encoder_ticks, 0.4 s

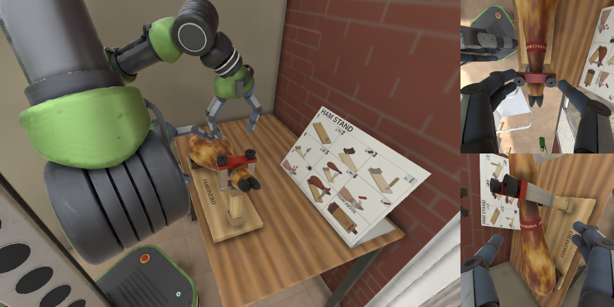R joints -76 -37 113 -85 -101 -93, 291 -218 271, 57 -50 -65, -71 9 -70, 112, tips 0 -66 145, 12 64 147, -12 64 146. L joints -66 25 89 -19 -78 -151, 352 -298 363, 0 -1 -100, 82 -58 0, 66, tips 0 42 145, 12 -41 146, -12 -41 147. Torso joints 825. Base. Camera -18 -585 646, 62 50 -61, 63 -78 0
1188,1628,3331,1086,898,992,112,0,-66,145,12,64,147,-12,64,146,1298,2330,3058,1827,1160,325,66,0,42,145,12,-41,146,-12,-41,147,825,0,0,2048

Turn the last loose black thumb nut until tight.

1191,1628,3331,1086,900,992,113,0,-66,145,12,64,147,-12,64,146,1305,2243,3211,1840,1094,291,70,0,44,145,12,-43,146,-12,-43,146,825,0,0,2048
